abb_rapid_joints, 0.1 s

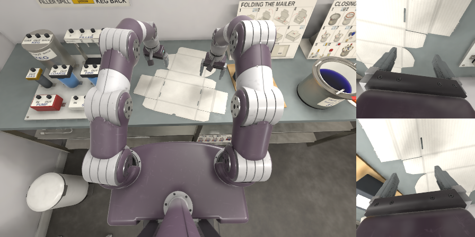R joints 0 45 14 74 0 48 17, 550 -187 93, -1 0 -100, 28 96 -1, 94. L joints -8 55 6 63 3 43 -10, 633 101 102, 20 -6 -98, 28 96 0, 94. Torso joints 686. Base. Head -1 66. Camera 4 -1 739, 41 -1 -91, -2 -100 0
T_ROB_R: MoveAbsJ [-0.3,44.6,14.2,73.8,-0.3,47.7,16.8], vmax, fine, tool0;
T_ROB_R: g_MoveTo 94.0;
T_ROB_L: MoveAbsJ [-8.0,55.2,6.3,62.8,2.7,43.5,-9.9], vmax, fine, tool0;
T_ROB_L: g_MoveTo 94.0;
Set_torso [686.4];
Set_base [0.0,0.0,0.0];
Set_head [-0.9,65.8];

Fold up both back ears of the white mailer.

T_ROB_R: MoveAbsJ [-0.3,44.6,14.2,73.7,-0.3,47.7,16.8], vmax, fine, tool0;
Set_base [0.0,-0.1,0.0];
Set_head [-0.1,66.0];
